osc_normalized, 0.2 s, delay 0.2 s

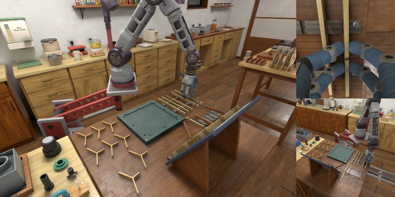R 712 -219 828, -1 1 -100, 85 53 0, 4, tips 18 -8 146, 18 12 147, -18 11 147, -18 -8 147. Base. Camera 356 -1079 1335, 10 86 -50, 99 -13 -2

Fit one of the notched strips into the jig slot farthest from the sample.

[-0.213, -0.071, 0.111, 0.022, 0.019, -0.262, 1.00, 0.000, 0.000, 0.000, 0.000, 0.000, 0.000, 0.000, 0.000, 0.000, 0.000, 0.000, 0.000, 0.000, 0.000, 0.000]
